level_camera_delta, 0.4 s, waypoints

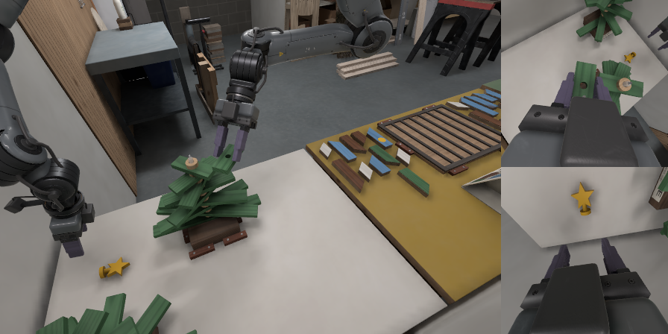R -471 511 278, -30 95 -12, 38 0 -93, 62. L -77 357 407, -27 72 -64, -92 0 39, 39. Base. Camera 696, -4 70 71, 100 6 0

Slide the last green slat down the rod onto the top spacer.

R497510487499499502500 L423474515500520501491 B500500500
